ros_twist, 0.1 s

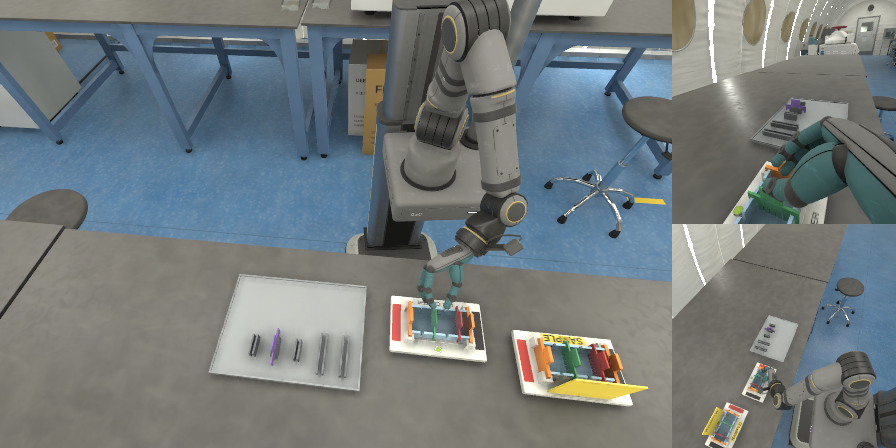R 463 -61 958, 74 -8 -67, -9 -100 3, 13, tips 13 26 104, 18 52 105, 4 53 105. Camera 723 -250 1576, -59 -1 -81, 2 100 -2

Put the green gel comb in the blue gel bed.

twist: {linear: {x: -0.004, y: 0.000, z: 0.004}, angular: {x: 0.00, y: 0.00, z: 0.00}}
gripper: {position: 0.014}
thumb: {thumb_x: 0.000, thumb_y: 0.000, thumb_z: 0.000}
index: {index_x: 0.000, index_y: 0.000, index_z: 0.000}
middle: {middle_x: 0.000, middle_y: 0.000, middle_z: 0.000}
